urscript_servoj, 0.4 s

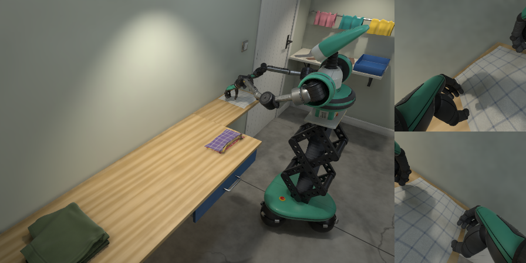R joints 56 33 -49 74 40 -62 33, 650 -203 910, 0 9 -100, 100 -2 0, 36, tips 15 21 124, 21 73 125, 4 72 125, -12 73 121, -27 75 109. L joints 61 4 -48 55 27 -63 32, 666 8 907, -2 -8 -100, -99 12 1, 36, tips 15 -21 125, 21 -72 125, 4 -73 125, -13 -73 122, -28 -75 109. Torso joints 305. Base. Camera -305 1789 1924, 49 -67 -56, -80 -60 1
servoj([0.9726, 0.5750, -0.8514, 1.2895, 0.7026, -1.0863, 0.5739]) # right
rq_move(158) # right
set_thumb([0.015, 0.021, 0.124]) # right
set_index([0.021, 0.073, 0.125]) # right
set_middle([0.004, 0.072, 0.125]) # right
set_ring([-0.012, 0.073, 0.121]) # right
set_little([-0.027, 0.075, 0.109]) # right
servoj([1.0655, 0.0749, -0.8450, 0.9538, 0.4687, -1.0977, 0.5612]) # left
rq_move(158) # left
set_thumb([0.015, -0.021, 0.125]) # left
set_index([0.021, -0.072, 0.125]) # left
set_middle([0.004, -0.073, 0.125]) # left
set_ring([-0.013, -0.073, 0.122]) # left
set_little([-0.028, -0.075, 0.109]) # left
set_torso([0.305])
set_base([0.000, 0.000, 0.0000])

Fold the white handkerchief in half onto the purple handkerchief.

servoj([0.9451, 0.5580, -0.8635, 1.2706, 0.6658, -1.0545, 0.5992]) # right
set_index([0.021, 0.072, 0.126]) # right
servoj([1.0440, 0.0685, -0.8502, 0.9162, 0.4628, -1.0398, 0.5437]) # left
rq_move(157) # left
set_little([-0.028, -0.074, 0.109]) # left
set_base([0.000, 0.000, 0.0002])
